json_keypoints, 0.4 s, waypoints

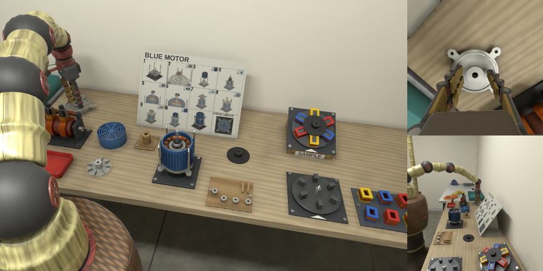R 587 603 841, 0 0 -100, -27 -96 0, 54. Base. Camera -72 -399 1614, 66 36 -66, 51 -86 4
{"arm": {"points": [586.8, 603.1, 961.0, 596.9, 638.3, 841.0, 576.9, 567.5, 841.1]}, "base": [0.0, 0.0, 0.000]}

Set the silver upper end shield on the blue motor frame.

{"arm": {"points": [586.5, 603.1, 958.1, 593.0, 625.4, 838.1, 580.3, 580.6, 838.1]}, "base": [-0.1, 0.2, 0.000]}
